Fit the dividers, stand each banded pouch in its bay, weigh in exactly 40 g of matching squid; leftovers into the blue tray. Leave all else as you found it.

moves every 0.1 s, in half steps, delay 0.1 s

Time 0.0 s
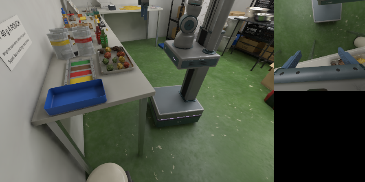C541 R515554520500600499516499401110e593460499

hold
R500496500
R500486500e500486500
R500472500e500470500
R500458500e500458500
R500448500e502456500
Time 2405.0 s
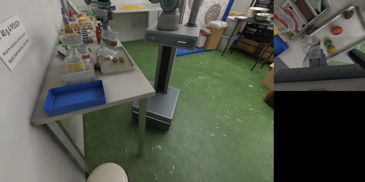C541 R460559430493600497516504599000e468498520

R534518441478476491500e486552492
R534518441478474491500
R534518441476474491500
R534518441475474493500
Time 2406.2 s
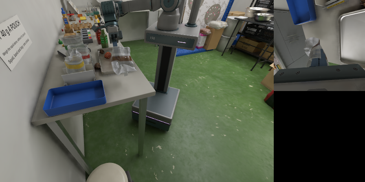C541 R479576399519581444480559578000e466536519

R513520479482494497500e507520506
hold
hold
hold
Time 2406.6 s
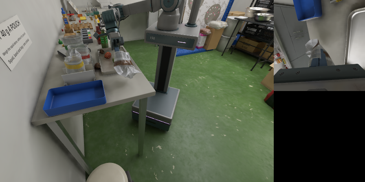C541 R482579395523574437479567571000e468542520

hold
hold
R504522493490498499500e507514511
R506542487480496498500e514528517
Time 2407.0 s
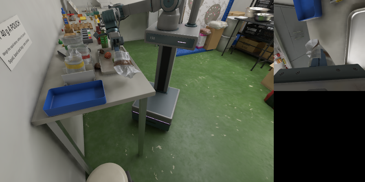C541 R482579395523574437479567571000e468542520

R506554487476494497500e518536518
R505546489478496498500e516534515
R504530493486498498500e510520509
Re503506503
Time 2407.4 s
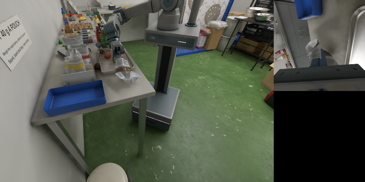C541 R483589393527562427478578559000e471548523

R500500500
hold
hold
hold
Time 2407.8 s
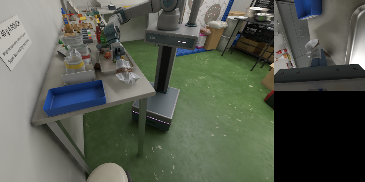C541 R483589392527562426478579558000e471549524

hold
hold
hold
hold
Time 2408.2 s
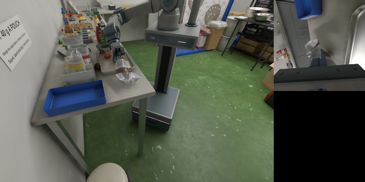C541 R483589392527562426478579558000e471549524

hold
hold
hold
hold
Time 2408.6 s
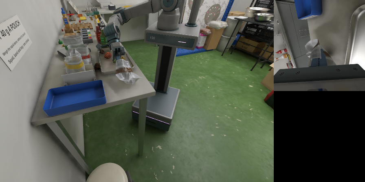C541 R483589392527562426478579558000e471549524

hold
hold
hold
hold
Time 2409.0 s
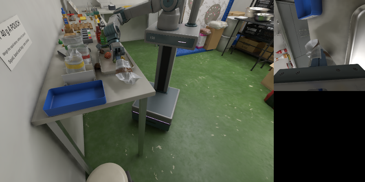C541 R483589392527562426478579558000e471549524

hold
hold
hold
hold
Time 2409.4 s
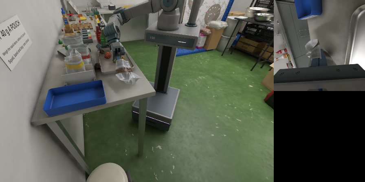C541 R483589392527562426478579558000e471549524

hold
hold
hold
hold
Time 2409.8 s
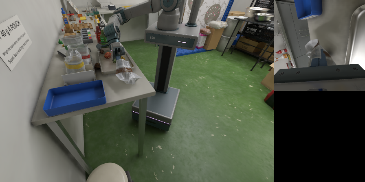C541 R483589392527562426478579558000e471549524

hold
hold
hold
hold
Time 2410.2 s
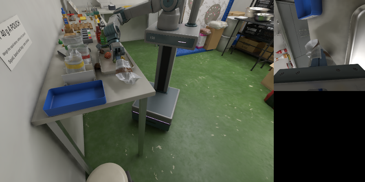C541 R483589392527562426478579558000e471549524

hold
hold
hold
hold
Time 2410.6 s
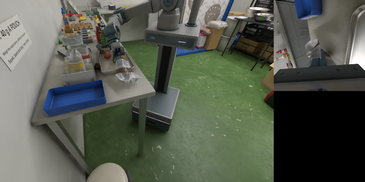C541 R483589392527562426478579558000e471549524

hold
hold
hold
hold
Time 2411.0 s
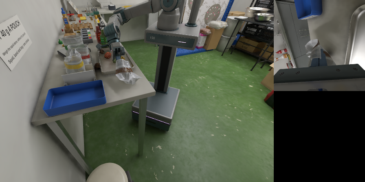C541 R483589392527562426478579558000e471549524

hold
hold
hold
hold
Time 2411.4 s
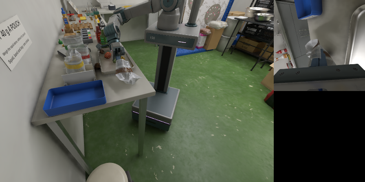C541 R483589392527562426478579558000e471549524

hold
hold
hold
hold
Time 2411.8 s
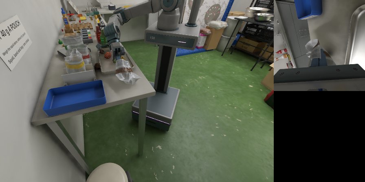C541 R483589392527562426478579558000e471549524

hold
hold
hold
hold
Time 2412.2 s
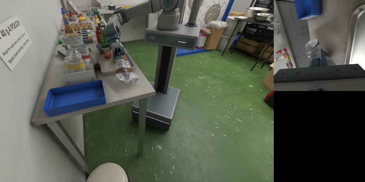C541 R483589392527562426478579558000e471549524

hold
R500504500
R498522499e497494497
R494538498e493488494
